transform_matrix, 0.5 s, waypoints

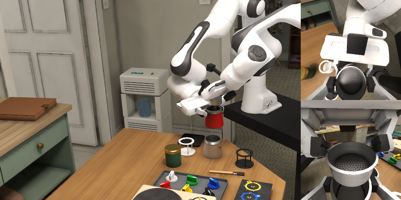R 574 -48 145, -5 98 -21, 100 5 0, 65. L 574 -33 214, 12 -69 -72, -99 -17 0, 56. Camera 1516 1182 789, -44 -82 -35, -87 50 -7
right matrix: -0.012 0.999 -0.051 0.574 0.207 0.053 0.977 -0.048 0.978 0.001 -0.207 0.145; gripper: 0.065
left matrix: 0.124 -0.985 0.120 0.574 -0.706 -0.172 -0.686 -0.033 0.697 0.001 -0.717 0.214; gripper: 0.056

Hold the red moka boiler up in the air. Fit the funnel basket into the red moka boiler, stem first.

right matrix: -0.015 0.998 -0.057 0.574 0.208 0.059 0.976 -0.048 0.978 0.002 -0.209 0.145; gripper: 0.055
left matrix: 0.115 -0.987 0.116 0.574 -0.714 -0.163 -0.681 -0.042 0.691 -0.005 -0.723 0.194; gripper: 0.046
